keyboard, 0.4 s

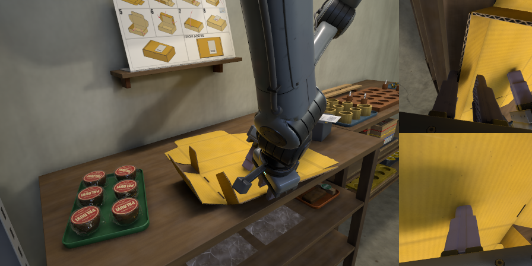R 122 371 662, -46 89 0, -60 -32 -73, 0. L 139 344 497, 4 84 54, -35 -50 79, 24. Base. Camera 390, -2 36 93, 100 7 0

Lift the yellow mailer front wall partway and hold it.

L> a11 r23 w25 k2 l1 x1
